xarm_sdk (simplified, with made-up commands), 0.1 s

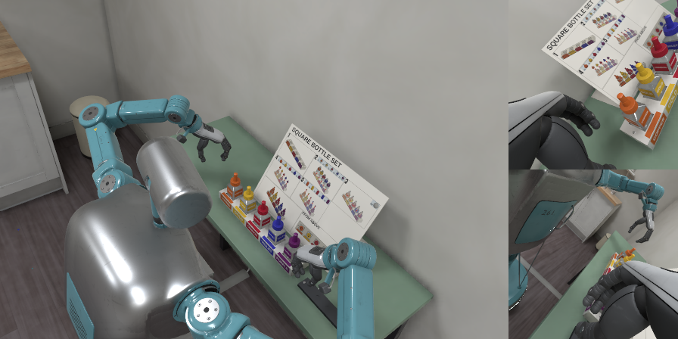R 390 -241 151, 0 1 -100, -3 100 1, 21, tips 15 29 124, 24 65 125, 7 65 126. L 446 295 153, 1 -2 -100, -93 38 -2, 52, tips 15 -13 124, 24 -80 125, 7 -80 125. Base. Camera -148 -657 1092, 47 58 -66, 81 -59 6
right.set_servo_cartesian([390.2, -241.3, 151.2, 179.6, 0.0, -178.3])
right.set_gripper_position(190)
right.move_thumb(15.1, 28.7, 123.9)
right.move_index(23.6, 65.1, 125.4)
right.move_middle(6.5, 65.3, 125.7)
left.set_servo_cartesian([446.1, 295.3, 152.7, -178.9, -0.6, -112.3])
left.set_gripper_position(460)
left.move_thumb(15.4, -12.9, 123.9)
left.move_index(23.9, -79.7, 125.1)
left.move_middle(6.7, -79.8, 124.9)
base.move(0.0, 0.0, 0.0)

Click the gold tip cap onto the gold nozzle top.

right.set_servo_cartesian([390.2, -241.4, 151.2, 179.7, 0.0, -178.3])
right.set_gripper_position(191)
right.move_thumb(15.2, 29.3, 123.9)
left.set_servo_cartesian([440.4, 329.4, 151.7, -179.4, -0.3, -112.6])
left.set_gripper_position(462)
left.move_thumb(15.4, -13.0, 123.9)
left.move_index(23.8, -79.8, 125.0)
left.move_middle(6.7, -80.0, 125.0)
